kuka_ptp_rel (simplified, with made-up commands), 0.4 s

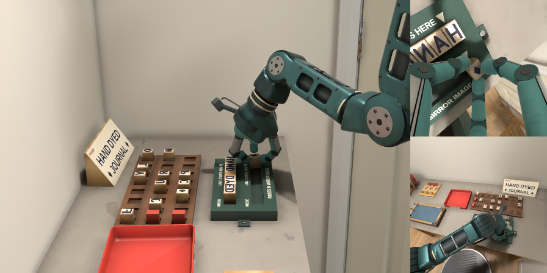R joints 74 2 101 22 -78 88, 191 -401 54, -19 -47 -86, -96 -10 26, 19, tips 0 -21 153, 11 6 150, -18 10 153. Torso joints 750. Camera 713 736 601, -31 -87 -37, -94 35 -3

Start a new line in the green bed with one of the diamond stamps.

PTP_REL {A1 2.73, A2 -1.28, A3 -0.59, A4 4.06, A5 2.44, A6 -3.64}
GRIP(22.5)
SET_thumb({thumb_x 0.0, thumb_y -7.2, thumb_z 2.3})
SET_index({index_x 1.6, index_y 1.2, index_z 0.0})
SET_middle({middle_x -8.2, middle_y 5.1, middle_z 3.2})
